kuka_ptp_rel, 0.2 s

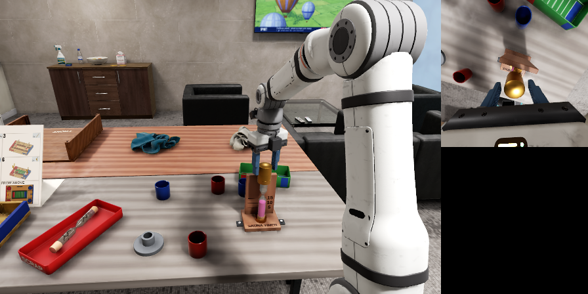R joints 11 14 107 0 58 165, 525 -91 213, 0 0 -100, 7 -100 0, 58. Torso joints 429. Camera -94 324 620, 83 -36 -42, -39 -92 1

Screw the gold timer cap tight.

PTP_REL {A1 0.00, A2 -1.35, A3 -2.28, A4 0.00, A5 3.64, A6 0.01}
